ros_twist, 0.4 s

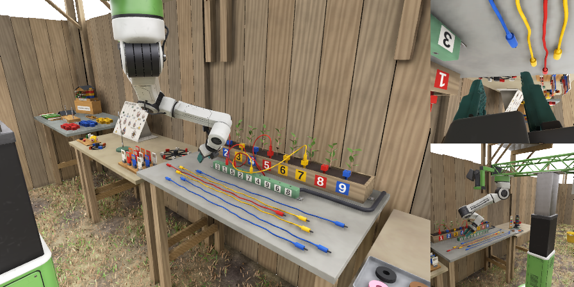R 701 145 96, 25 68 -69, -97 17 -18, 44. Base. Camera -93 -712 538, 68 67 -30, 70 -72 -2

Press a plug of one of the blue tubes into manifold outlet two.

twist: {linear: {x: -0.002, y: 0.064, z: -0.049}, angular: {x: 0.31, y: 0.33, z: -0.05}}
gripper: {position: 0.044}
cmd_vel: {linear: {x: 0.000, y: 0.000}, angular: {z: 0.000}}
